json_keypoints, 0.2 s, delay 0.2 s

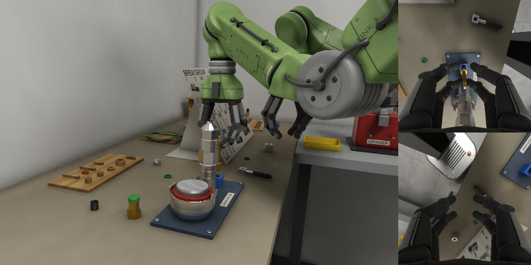R 261 -67 120, 0 0 -100, 71 71 0, 31, tips 18 -23 146, 18 24 147, -18 24 147, -18 -24 147. L 353 89 111, -4 0 -100, -97 -24 4, 18, tips 19 17 147, 18 -17 146, -18 -9 146, -18 9 147. Base. Camera -9 682 287, 57 -79 -22, -81 -59 3
{"right": {"points": [260.8, -66.9, 240.3, 242.8, -84.8, 120.2, 279.0, -48.6, 120.3], "thumb": [18.3, -23.4, 146.5], "index": [18.4, 23.8, 146.8], "middle": [-18.4, 23.6, 146.7], "ring": [-18.4, -23.8, 146.8]}, "left": {"points": [357.1, 89.7, 230.8, 334.1, 84.5, 111.6, 371.2, 93.9, 110.2], "thumb": [18.5, 17.3, 146.8], "index": [18.4, -17.0, 146.3], "middle": [-18.4, -9.0, 146.3], "ring": [-18.4, 9.3, 146.8]}, "base": [0.0, 0.0, 0.000]}

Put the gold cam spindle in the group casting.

{"right": {"points": [260.9, -66.9, 240.3, 242.8, -84.9, 120.3, 279.1, -48.6, 120.3], "thumb": [18.2, -23.6, 146.5], "index": [18.4, 23.7, 147.0], "middle": [-18.4, 23.3, 146.6], "ring": [-18.4, -23.7, 146.8]}, "left": {"points": [357.2, 90.3, 227.2, 334.1, 85.2, 108.0, 371.4, 94.6, 106.5], "thumb": [18.5, 17.6, 146.1], "index": [18.4, -17.3, 146.4], "middle": [-18.4, 2.4, 140.9], "ring": [-18.4, -1.8, 141.9]}, "base": [0.0, -0.1, 0.000]}
